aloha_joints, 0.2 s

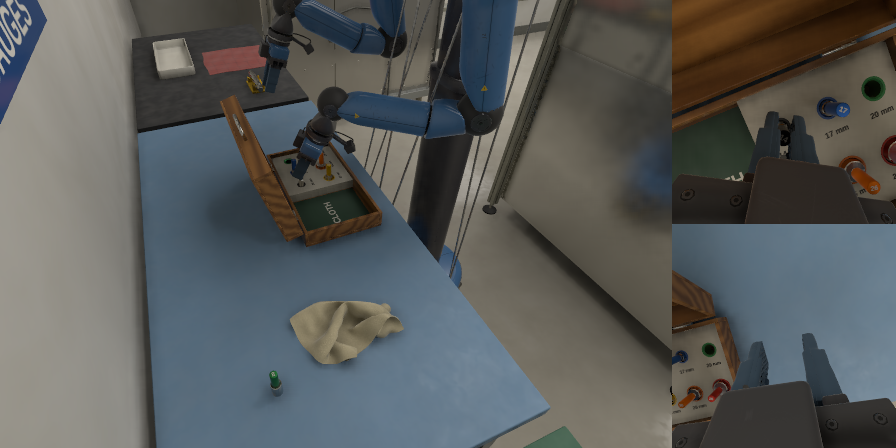R joints 9 -20 138 2 -99 -4, 361 -253 202, 34 -3 -94, -8 -100 0, 36. L joints -33 -17 112 0 -70 1, 368 29 79, 36 -23 -90, -54 -84 0, 13. Torso joints 803. Base. Camera 588 844 691, -27 -67 -69, -93 38 -1
[-0.579, -0.300, 1.959, -0.008, -1.218, 0.014, 0.13, 0.153, -0.348, 2.413, 0.027, -1.722, -0.067, 0.38, 0.803, 0.000, 0.000, 0.000]

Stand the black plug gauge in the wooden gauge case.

[-0.581, -0.299, 1.923, -0.010, -1.182, 0.016, 0.00, 0.152, -0.348, 2.413, 0.027, -1.722, -0.067, 0.38, 0.803, 0.000, 0.000, 0.000]
